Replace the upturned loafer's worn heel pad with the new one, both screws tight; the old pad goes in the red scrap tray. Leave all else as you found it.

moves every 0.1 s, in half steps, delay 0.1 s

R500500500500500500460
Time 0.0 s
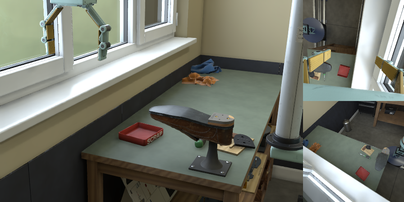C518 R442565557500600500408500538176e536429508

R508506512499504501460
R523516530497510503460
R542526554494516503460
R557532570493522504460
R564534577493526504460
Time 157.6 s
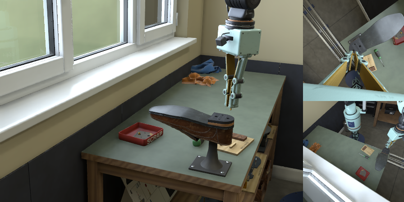C518 R568601563499600501457499590007e634435618

hold
hold
R500498500499500501500
R500500500
hold
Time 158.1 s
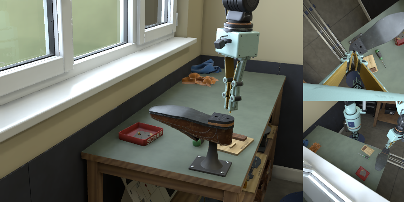C518 R568602563500600500457500590007e634436618

hold
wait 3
R496508498
R492516497
R492522497
R493520498
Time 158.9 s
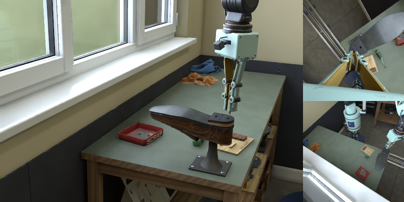C518 R567603563500600500457500590007e633437617

R496516498
R499514499
R501512499
R501510501
R501510501
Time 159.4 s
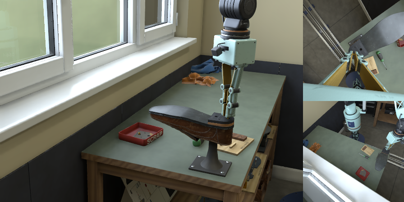C518 R566608562500600500457500590007e630440616

hold
R500512500
hold
hold
R500508500
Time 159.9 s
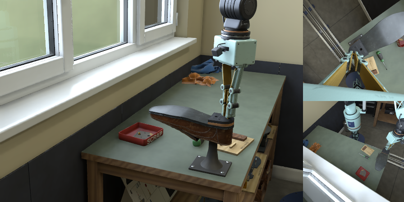C518 R566608562500600500457500590007e630440616

R500504500
R501502501
R503502503
R503504503
R501506501
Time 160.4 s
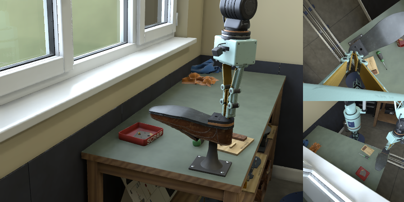C518 R567608563500600500457500590007e631440616

R499506499
R500504500
hold
R500502500
hold
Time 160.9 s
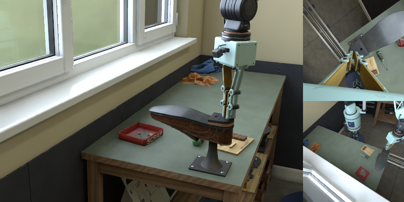C518 R567609562500600500457500590007e630440616

hold
R500502500500532500500
R500502500500564500500
R500502500500578500500
R500502500500578500500
